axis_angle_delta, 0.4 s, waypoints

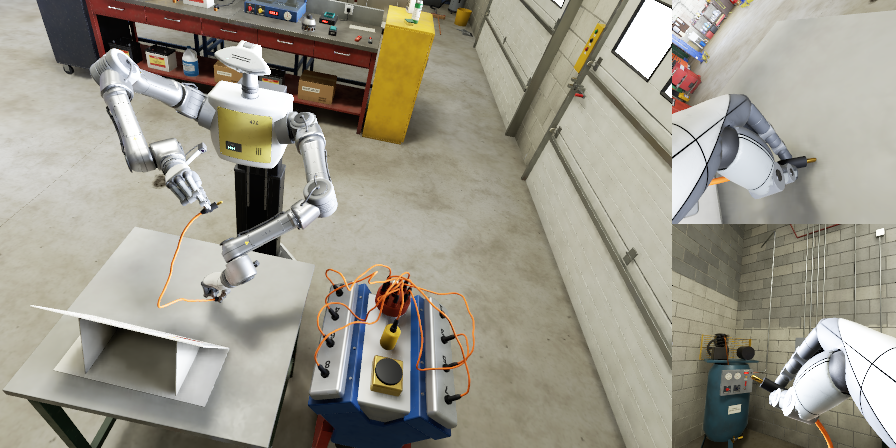R 771 104 540, 44 74 -50, 72 4 70, 0, tips 17 39 133, 18 59 135, 7 48 68, -11 46 60. L 677 68 35, 10 0 -99, 29 96 3, 0, tips 17 -41 133, 17 -61 134, 7 -47 72, -11 -45 63. Base. Camera 1485 429 1200, -75 0 -66, -13 98 14

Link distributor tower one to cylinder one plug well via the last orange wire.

right position: 0.0 0.0 0.0; rotation: -0.87 -0.49 0.08 0.1; thumb: -0.2 3.2 -1.5; index: 0.7 -3.2 -1.8; middle: 0.0 0.0 0.1; ring: 0.0 -0.1 0.1
left position: 0.1 0.0 0.5; gripper: 0.0; thumb: 0.3 -3.1 -1.5; index: 0.6 2.9 -1.5; middle: 0.0 -0.1 -0.3; ring: 0.0 -0.1 -0.2
base: 0.0 0.0 0.0
